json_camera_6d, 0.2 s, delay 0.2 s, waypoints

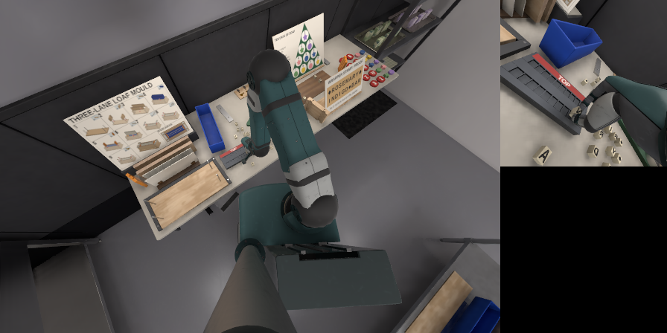R -14 -94 946, 5 33 94, -49 -81 31, 4, tips 18 33 123, 16 59 125, 6 45 62. Base. Head -3 68. Camera 893, 0 -37 -93
{"arm": {"position": [-0.014, -0.094, 0.946], "rotation": [-0.868, 0.482, -0.120, -0.494, -0.812, 0.311], "gripper": 0.004, "thumb": [0.018, 0.033, 0.123], "index": [0.016, 0.059, 0.125], "middle": [0.006, 0.045, 0.062]}, "base": [0.000, 0.000, 0.000], "head": [-0.046, 1.187]}

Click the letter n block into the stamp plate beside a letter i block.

{"arm": {"position": [-0.013, -0.090, 0.954], "rotation": [-0.868, 0.481, -0.122, -0.494, -0.813, 0.310], "gripper": 0.000, "thumb": [0.021, 0.062, 0.110], "index": [0.021, 0.031, 0.111], "middle": [0.006, 0.045, 0.062]}, "base": [0.000, 0.000, 0.000], "head": [-0.047, 1.187]}
